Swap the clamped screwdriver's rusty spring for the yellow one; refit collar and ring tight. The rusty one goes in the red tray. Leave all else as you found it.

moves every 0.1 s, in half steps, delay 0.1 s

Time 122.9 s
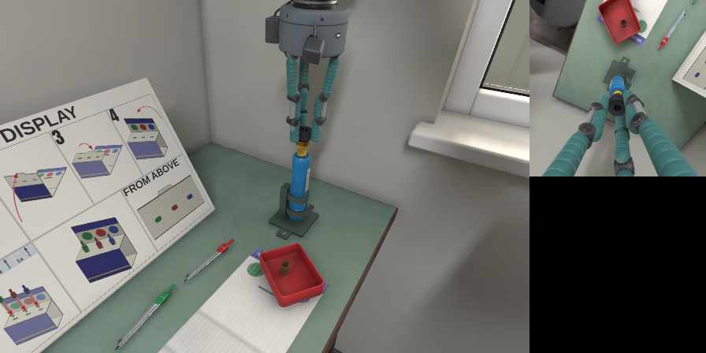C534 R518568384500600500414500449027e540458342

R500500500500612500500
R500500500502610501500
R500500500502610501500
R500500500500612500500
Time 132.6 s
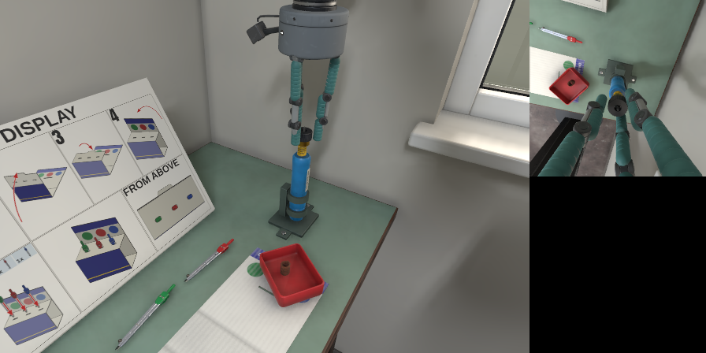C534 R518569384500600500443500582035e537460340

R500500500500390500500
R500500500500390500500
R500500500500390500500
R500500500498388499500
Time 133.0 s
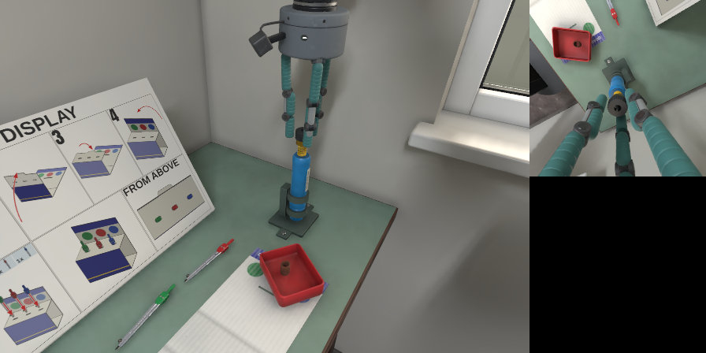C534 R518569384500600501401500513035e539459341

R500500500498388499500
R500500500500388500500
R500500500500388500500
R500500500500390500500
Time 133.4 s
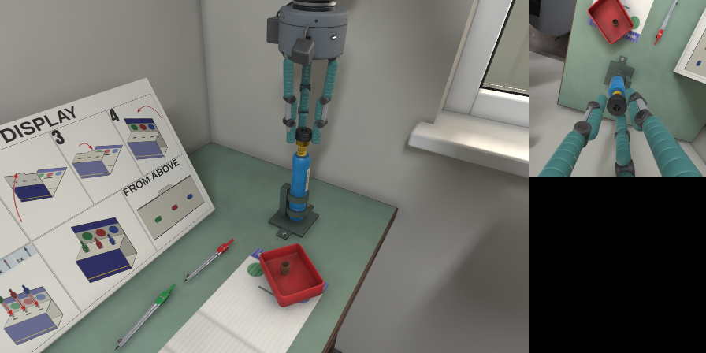C534 R518569384500600501418500443035e540458342

R502500501500390500500
R500500500498390499500
R500500500498390499500
R500500500500388500500
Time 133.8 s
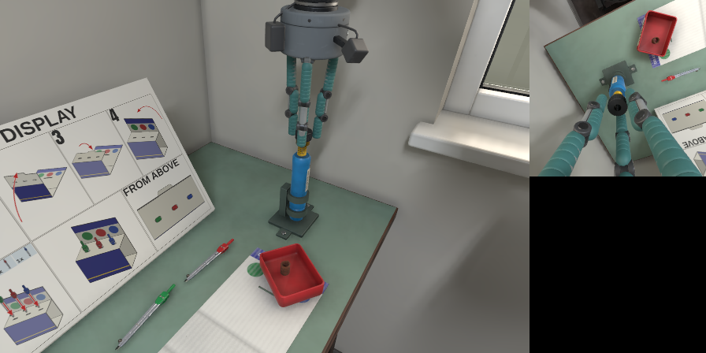C534 R518569384500600500496500400035e542458344

R500500500500388500500
R500500500500388500500
R500500500500406500500
R500500500500448500500
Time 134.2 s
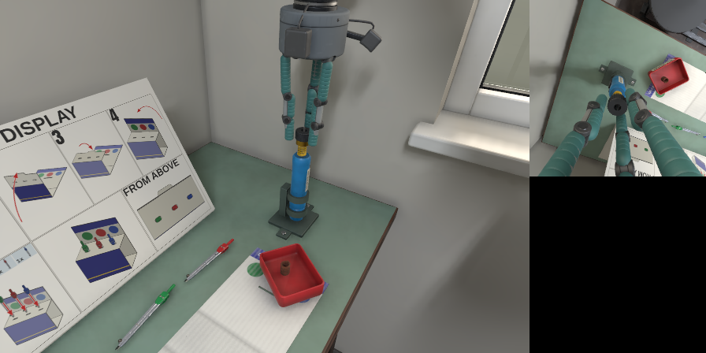C534 R518569384500600500564500424035e543458345

hold
hold
R500500500500502500483
hold
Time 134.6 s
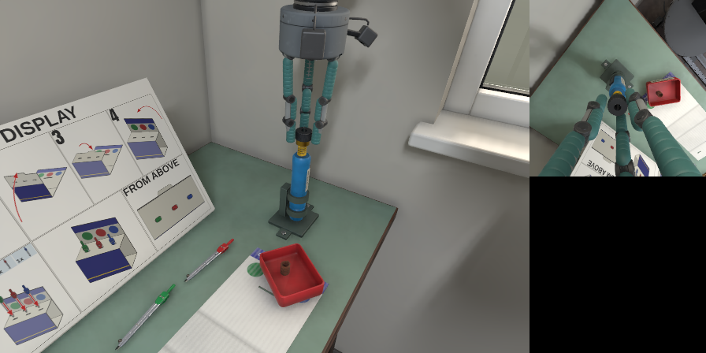C534 R518569383500600500580500440035e544458345

hold
hold
hold
hold
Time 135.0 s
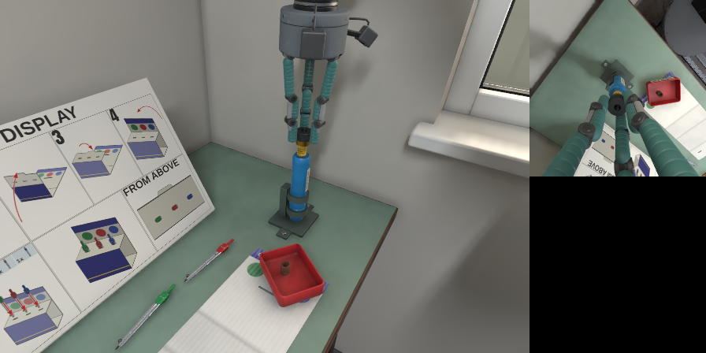C534 R518569383500600500580500440027e544458345

hold
hold
R500500500500516500500
R500500500500558500500
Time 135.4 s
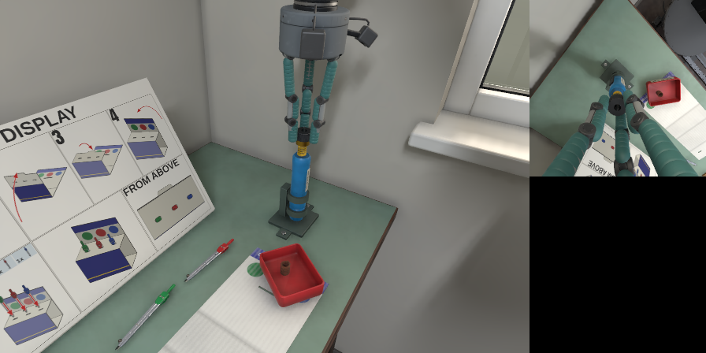C534 R518569383500600500580500440027e544458345

R500500500500592500500
R500500500500606500500
R500500500500608500500
R500500500500608500500
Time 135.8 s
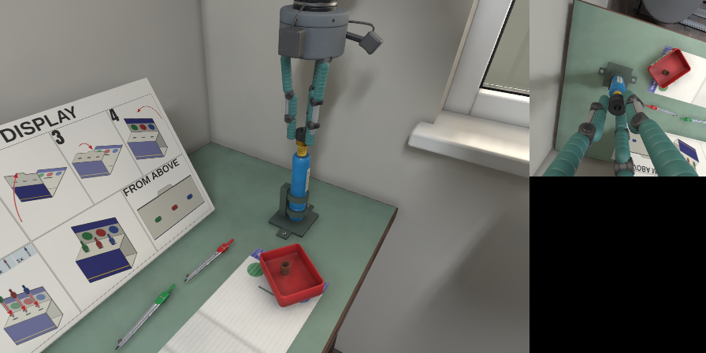C534 R518569384500600500534500406027e543458345

R500500500500606500500e489502490
R500500500500606500500
R500500500502606501500
R500500500502608501500
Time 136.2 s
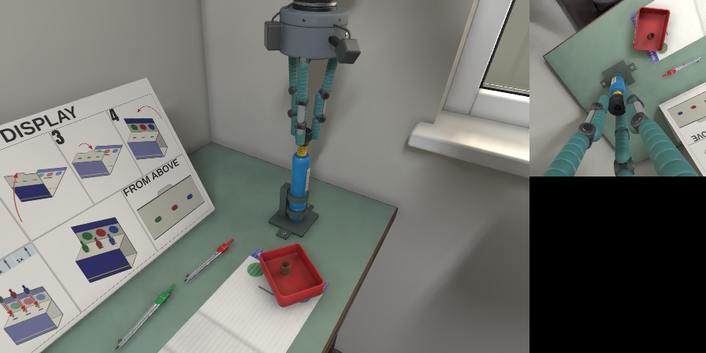C534 R518569384500600500455500411027e540459343

R500500500502608501500
R500500500502606501500
R500500500502606501500
R498500499502608501500
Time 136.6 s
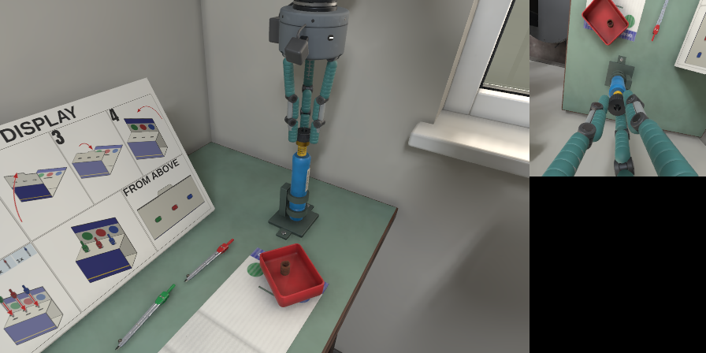C534 R518569384500600500405500470026e539459342

R498500499502608501500
R498500499502606501500
R498500499502606501500
R498500499502606501500
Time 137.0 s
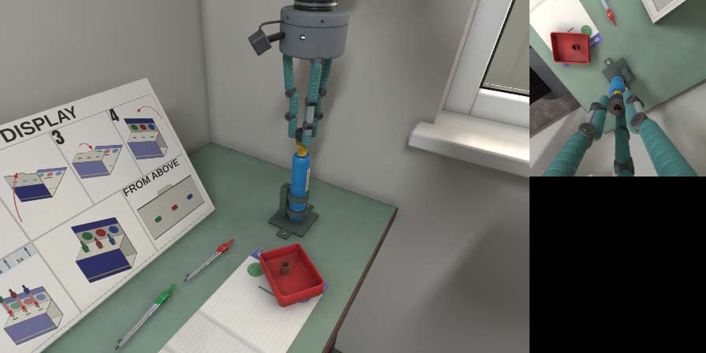C534 R518569384500600500413500549027e538460341

R498500499500608500500
R498500499500608500500
R498500499501608498500
R498500499501608498500
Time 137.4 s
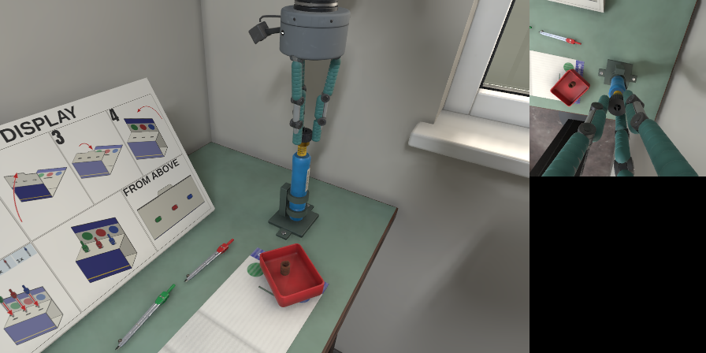C534 R518569384500600500474500597027e537462339

R497500501501596498500
R497500501501566498500
R497500501500544500500
R497500501500536500500
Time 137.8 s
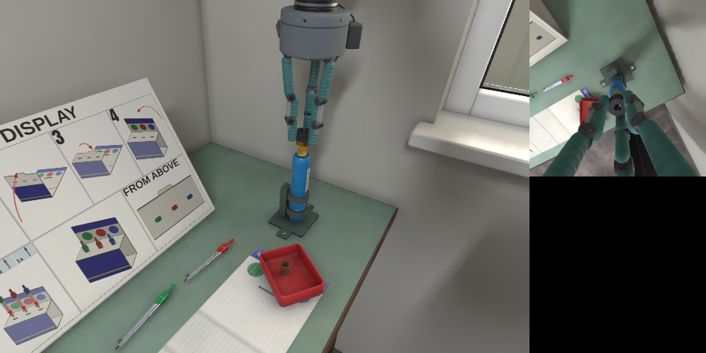C534 R518569383500600500539500592027e536463338

R497500501500532500500
R497500501500524500500
R497500501500518500500
R497500501500516500500
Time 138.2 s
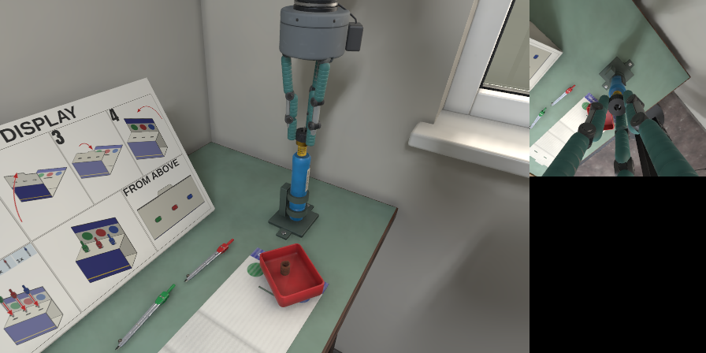C534 R518569383500600499557500582027e536463338

R499500502500514500500
R499500502502514501500
R499500502502512501500
R499500502500510500500
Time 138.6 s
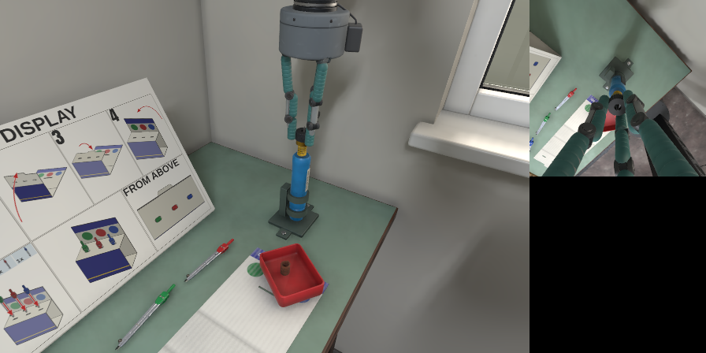C534 R518569383500600500563500578027e536463337

hold
hold
R499500502500504500515
hold
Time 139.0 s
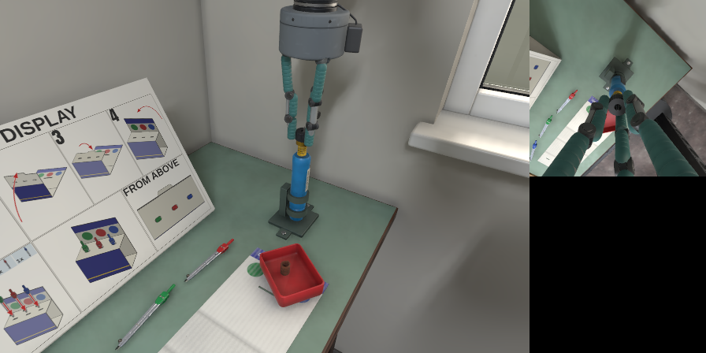C534 R518569383500600500565500576027e536464337

R499500502500502500500
hold
hold
hold
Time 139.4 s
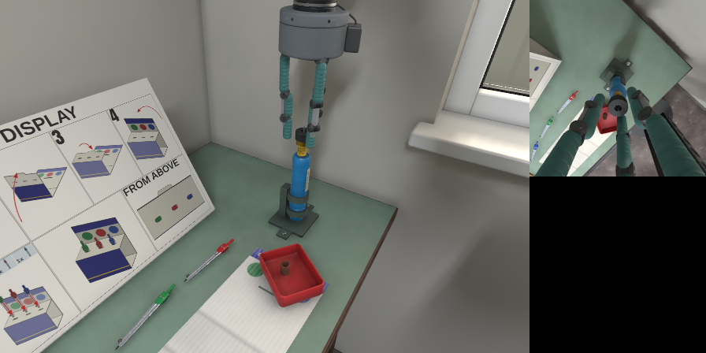C534 R518569384500600500566500575042e536464337

R500494500500500500506
R500478500
R501458498500500500516
R503438497
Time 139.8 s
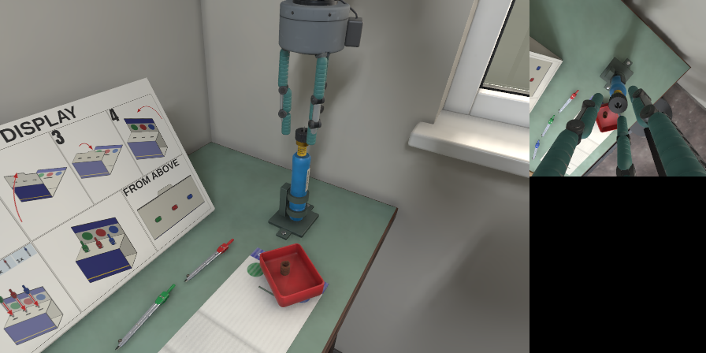C534 R518566384500600500566500575051e536463337

R505432493504500501516
R510444484511500506500
R513458475516500510522
R520464469519500513500
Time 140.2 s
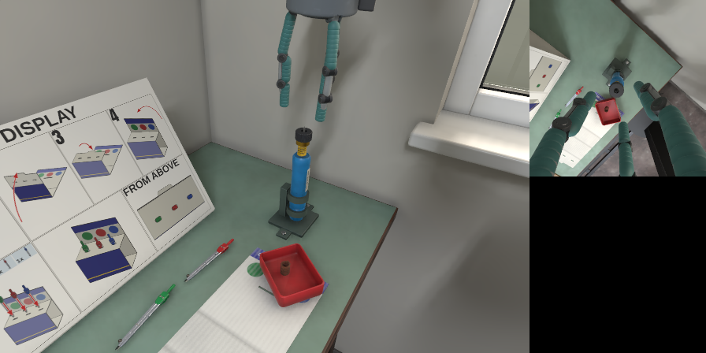C534 R520553381497600506566498575073e539455329

R521468465520500514519
R524470464520500514500
R522470463519500511517
R519474471517500511500
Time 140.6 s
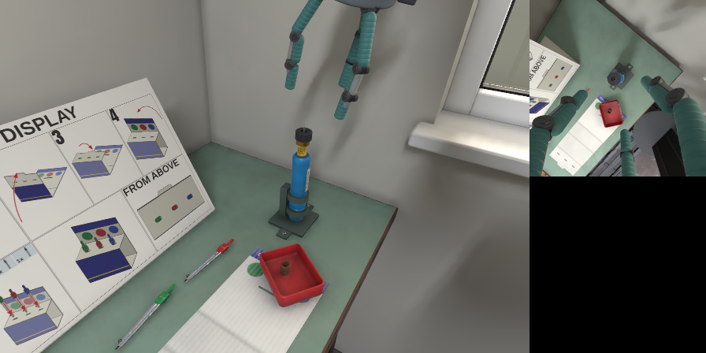C534 R524546374486597521567493574098e546445311

R514484480512500507500
R508494490
hold
hold
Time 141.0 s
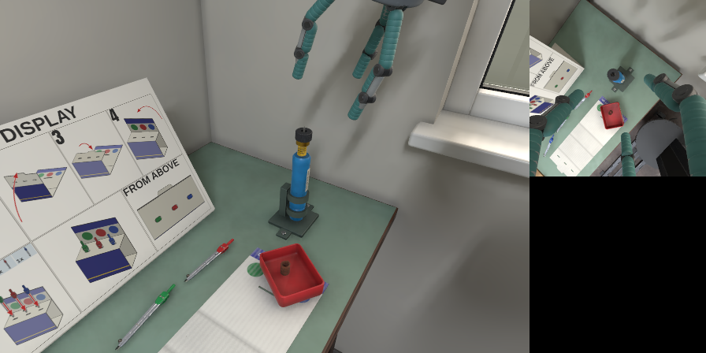C534 R527543370482594529567490574104e549441300

hold
hold
hold
hold
